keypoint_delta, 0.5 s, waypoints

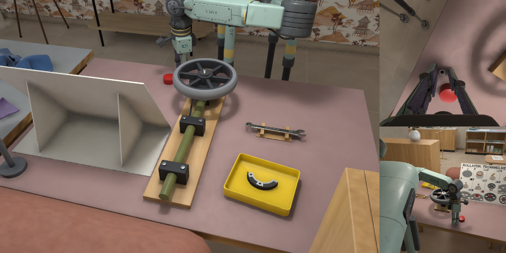R -41 633 1023, 0 100 0, 26 0 -97, 24. Base. Camera 1459, -2 66 75, 100 3 0

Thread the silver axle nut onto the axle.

R500507500507500477494500523 B500500500
